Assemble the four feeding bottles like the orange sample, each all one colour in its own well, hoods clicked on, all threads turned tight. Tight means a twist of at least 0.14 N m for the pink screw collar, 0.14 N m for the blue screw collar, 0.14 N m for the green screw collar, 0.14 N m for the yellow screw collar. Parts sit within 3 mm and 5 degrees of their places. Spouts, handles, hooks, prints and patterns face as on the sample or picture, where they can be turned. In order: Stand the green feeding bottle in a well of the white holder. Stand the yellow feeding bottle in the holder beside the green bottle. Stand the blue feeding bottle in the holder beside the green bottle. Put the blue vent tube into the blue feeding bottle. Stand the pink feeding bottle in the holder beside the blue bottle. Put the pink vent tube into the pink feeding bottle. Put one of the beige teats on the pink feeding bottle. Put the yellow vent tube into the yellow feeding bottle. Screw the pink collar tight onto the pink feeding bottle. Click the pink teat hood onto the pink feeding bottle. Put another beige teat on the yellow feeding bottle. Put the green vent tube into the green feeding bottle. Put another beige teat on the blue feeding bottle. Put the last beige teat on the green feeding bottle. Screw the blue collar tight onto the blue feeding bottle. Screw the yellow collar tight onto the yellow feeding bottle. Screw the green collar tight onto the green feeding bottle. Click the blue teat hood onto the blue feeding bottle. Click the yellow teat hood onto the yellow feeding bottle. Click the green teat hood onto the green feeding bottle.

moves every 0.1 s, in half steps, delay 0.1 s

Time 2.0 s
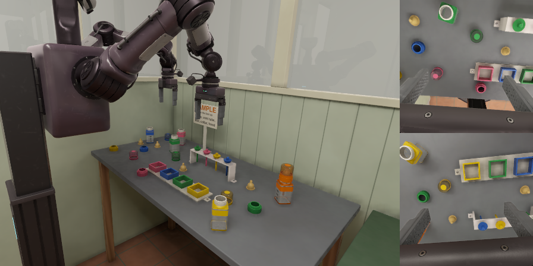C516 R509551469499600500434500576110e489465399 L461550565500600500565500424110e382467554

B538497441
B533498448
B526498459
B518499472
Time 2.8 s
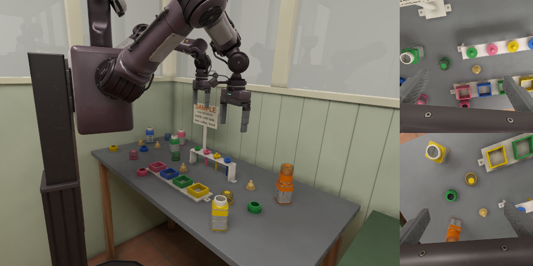C516 R527551453499600500451499587110e493465386 L499550557500600500548500413110e424466564

hold
hold
R503502501
hold
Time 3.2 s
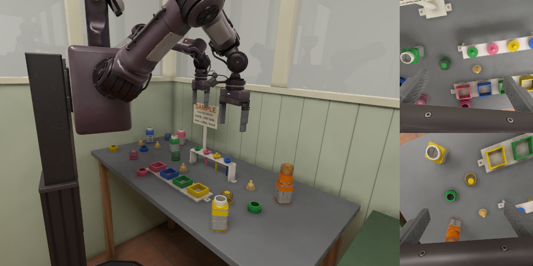C516 R527551453499600500451500587110e493465387 L500550557500600500548500413110e424467563

hold
hold
hold
hold
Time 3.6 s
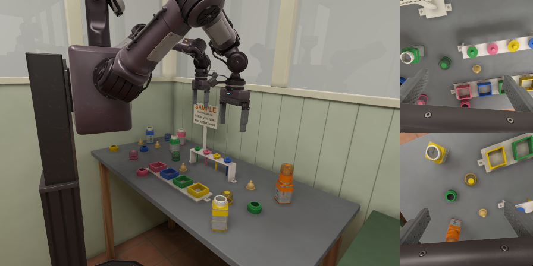C516 R526551453500600500451500587110e493465387 L499549557500600500548500413110e424466563

R501498497500502500500
R505496491
R507494486501504497500
R507492481503508497500e491496491
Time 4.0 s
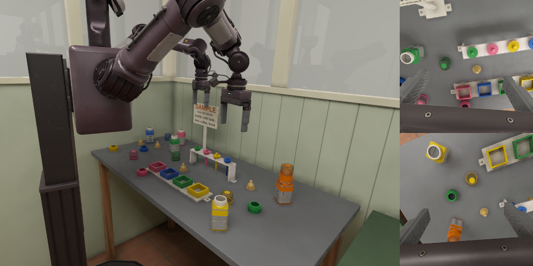C516 R528550452500600500453500588110e493465387 L499550557500600500548500413110e424467563

R509490476503510497500e486494489
R513488472502510495500e487496486
R515488467502512495500e485498483
R516486464503514497500e484500479
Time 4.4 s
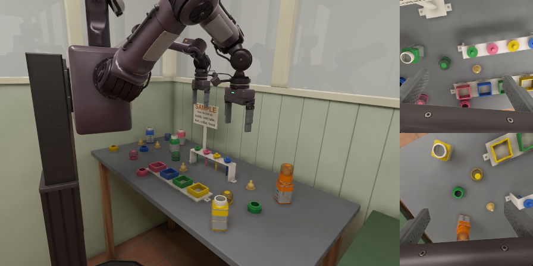C516 R531548446503600502459499591110e489465382 L499549557500600500548500413110e424466563

R517488459505514496500e482502475
R517488455505514496500e479502472
R514488454506516495500e478506471
R513490452507518497500e475508470
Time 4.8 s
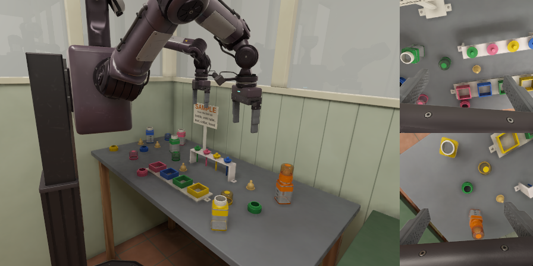C516 R535546437506600506470496595110e484466376 L499550557500600500548500413110e424466563

R511492451507518497500e475512470
R510496454510518498500e476516467
R506500455510518498500e478520466
R502504457511518499500e478524466
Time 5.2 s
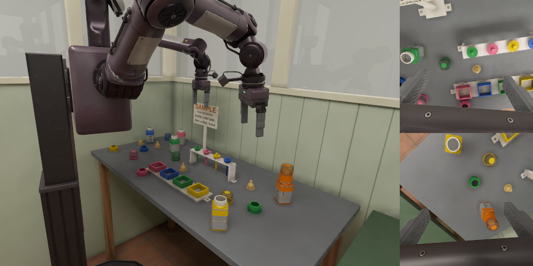C516 R538545426509599512483490598110e478469367 L499549557500600500548500413110e424467563

R500508461513518500500e478528466
R499512465513516500500e479532468
R496518471514516502500e484536470
R493522479515514504500e487540473
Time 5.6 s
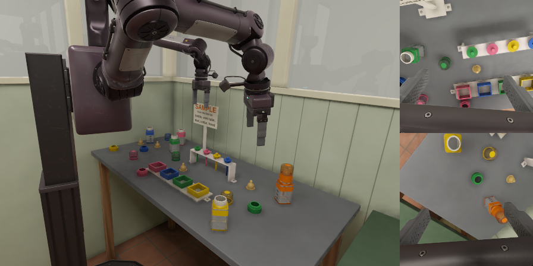C516 R539548418511597521496479598110e472476358 L499550557500600500548500413110e424467563

R492526486515512504500e491544476
R489532494514512507500e496550478
R486536502515512509500e502552481
R484538508513510509500e506552484
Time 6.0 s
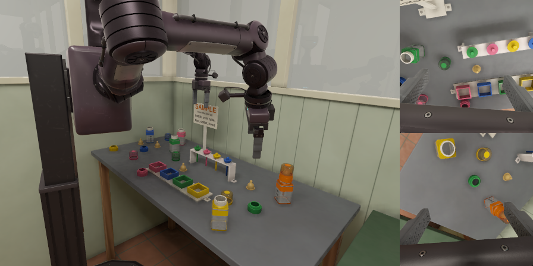C516 R538555416509594532507468594110e469486352 L499550557500600500548500413110e424467563

R481538515511508510500e510554489
R480540524511506510500e515554493
R479538532509504511500e522554499
R479536536508502512500e528552505
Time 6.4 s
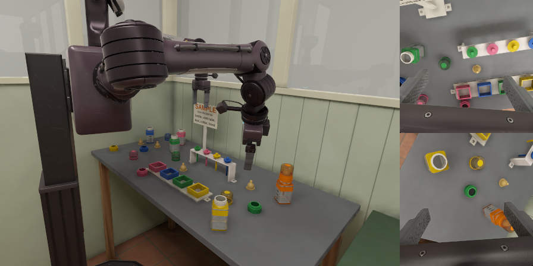C516 R534564420503592540515460590110e470497349 L499550557500600500548500413110e424467563

R477534541507498510500e530548508
R479530545504496509500e534538511
R477526546502496508500e538532516
R477524546500494509500e539526517
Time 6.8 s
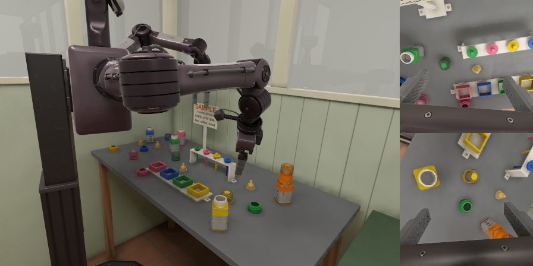C516 R530571429495590544517458589110e475507350 L499550557500600500548500413110e424467563

R479520545499492507500
R479520540496492506500
R481516535495492503500e535514524
R485512529492492502500e536500525 Le505500497
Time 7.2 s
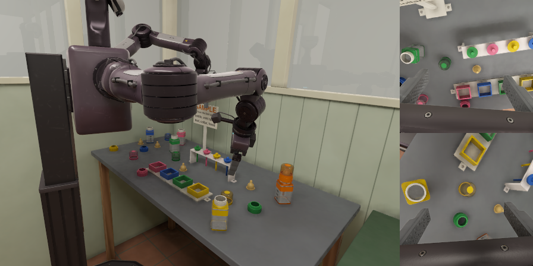C516 R526576438488590542514460591110e483511355 L499550557500600500548500413110e424467563

R485510525491492500500e535494524
R488506523488492499500e538486529 Le505500496
R491506515486492498500e533482529
R496504506486494498500e529482524
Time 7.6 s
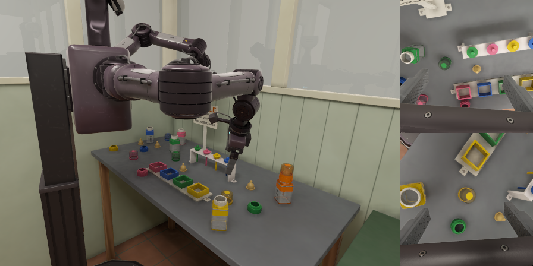C516 R524578443486593534509467594110e489510359 L499550557500600500549500413110e424466563

R498502501485494496500e526478523
R501502497486496493500e521476521
R501500493486496493500e517474518
R504498489487498495500e515472519
